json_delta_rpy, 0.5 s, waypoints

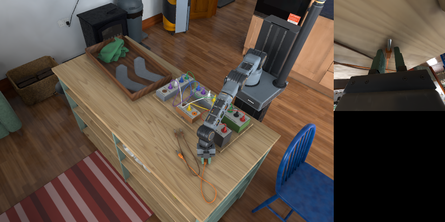R 680 205 20, 10 27 -96, -72 68 12, 25. Base. Camera 1293 561 1171, -45 -50 -74, -75 66 1

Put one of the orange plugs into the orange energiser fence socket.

{"arm": {"position": {"x": 0.1, "y": 0.2, "z": 0.5}, "grip": 0.00}}
